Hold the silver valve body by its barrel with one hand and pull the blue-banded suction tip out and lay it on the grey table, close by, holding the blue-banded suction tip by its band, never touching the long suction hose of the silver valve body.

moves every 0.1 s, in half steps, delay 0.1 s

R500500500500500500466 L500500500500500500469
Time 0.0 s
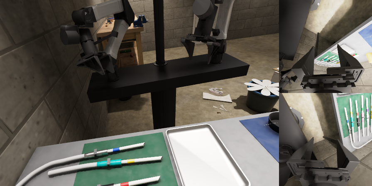C533 R461566396523589460470468410075 L557566406472591470571499430075

R498502492498488503500 L491502492497504501500
R497504477495472509500 L476504481492508502500
R494506459491450516500 L459508467487516502500
R489508443486432520500 L444512458482522503500
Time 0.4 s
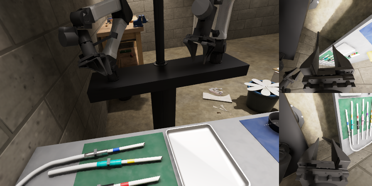C533 R461568394526589462482466408041 L555567404470590468569497428044

R486510434482424522500 L434514450479524504500
R484512433480420523500 L428510444476524505500
R486514434481420521500 L427508443475522504500
R488514433477420519500 L425504442475522504500
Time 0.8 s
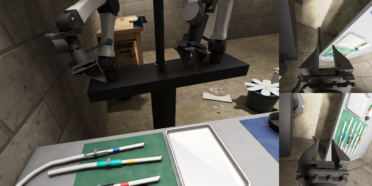C533 R459570383532589468533458415041 L544570395463585462558489419044

R489514431477418516500 L425504442473522503500
R489512431476420514500 L427506443474522501500
R492512430474418513500 L428508444474522501500
R494514431472418512500 L428510444474522501500
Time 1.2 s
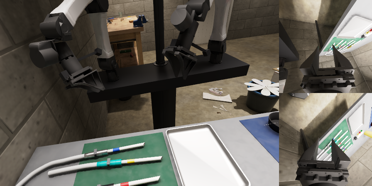C533 R456573371538589475575454452041 L530572385457578455546476414044

R494516434472420509500 L428510444471520502500
R493518436473420507500 L428508444471520502500
R494516439474420505500 L428508444472520500500
R496514440473420503500 L427508443472520500500
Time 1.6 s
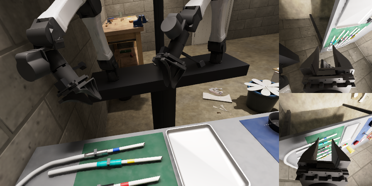C533 R454576359543588480590457506041 L518574375449569449534462414044

R496512440471422502500 L428510444470518499500
R494514439469422501500 L431510443470516499500
R494514439469422501500 L430510445470516499500
R498514441469422498500 L429512447471516497500
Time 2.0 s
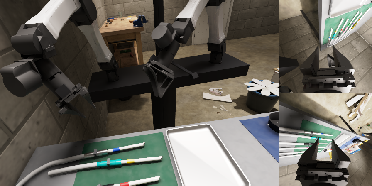C533 R451579345550586487570468564041 L504577363443559443523444420044

R499518439467422497500 L425514449470516496500
R499524439466424494500 L424518451469514498500
R498530443466426494500 L428520453470514499500
R501534447467428492500 L428524453471512497500
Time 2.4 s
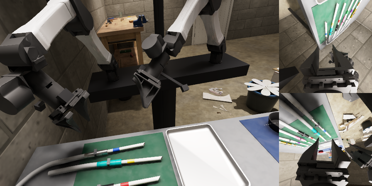C533 R450582335555583494533485593041 L493579355438549438516431429044

R502538457470438492500 L433524456474510497500
R503540467475450492500 L439524462479508497500
R504540481483466493500 L451522469485506498500
R502534489491480495500 L460520477
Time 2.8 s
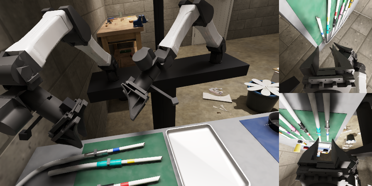C533 R449589327559581500494504600041 L482583346435541436510421439044

R499526495 L471516486494502499500
L482512494
hold
hold
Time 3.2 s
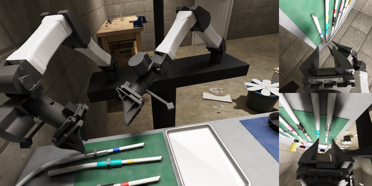C533 R449592326560580502489506599041 L478584344435539435510419442044

R498510496498498499500
R500524500499496502500
R499542506499494506500
R497562512502494508500
R501568514503492506500
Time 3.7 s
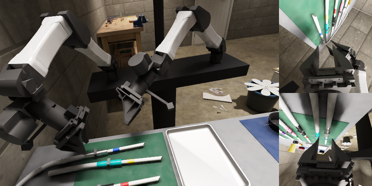C533 R449596327558581502486507599041 L478584344435539435510419442044

R504556509
R504544505
R505532503
R504526505
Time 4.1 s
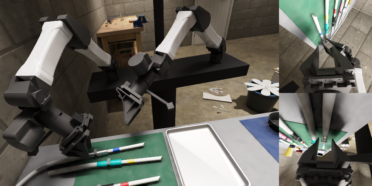C533 R449604328557582503485507599041 L478584344435539435510419442044

hold
hold
R506518497502498501500
R511522490500500500500
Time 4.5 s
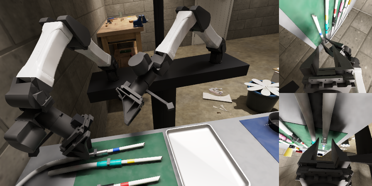C533 R449604328557582503484507599041 L478584344435539435510419442044

R509524496502500501500
R507522504503500499500
R506520506
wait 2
R502510504503500499492
R501502503500500500500
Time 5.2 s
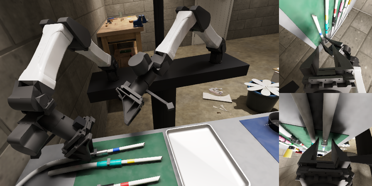C533 R450606327557582504485506599041 L478584344435539435510419442044

R503502499
R503502499500500500492
R501500498
R502500497497498501492
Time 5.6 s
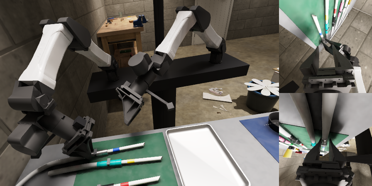C533 R450606328557582504485505599025 L478584344435539435510419442044

hold
R499500497500500500492
R500500500500500500500
R502500497499500502493
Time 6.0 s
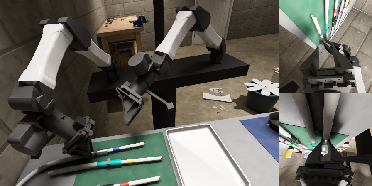C533 R450606328557582504485505599017 L478584344435539435510419442044

hold
R498500499500500500500
hold
R504500498
R504496498 L493510500
R501476498 L492514498501502498500
R503456502 L490518494504504498500
R511442513 L483520490503506499500
R517438522498500499500 L479516485500506500500
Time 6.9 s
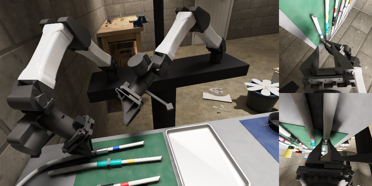C533 R450604329557582505485504599016 L477585343434539436509420441044

R523442520 L480516483500504500500
R525452517496502500500 L484516484500504500500
R524464514 L489516487
R521472512 L493516489
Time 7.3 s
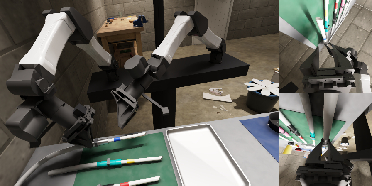C533 R453596331557582504485506599016 L473585341432537438509419442044

R516480505497500498500
R511482502
hold
L502516497
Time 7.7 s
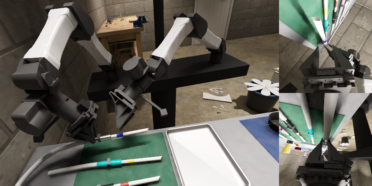C533 R455595333556582504485506599016 L472585340431537438509419442044

L500516496501502498500
L497518489499502502500
L496518484497502505500
L496520479497502505500
L498524476498502503500
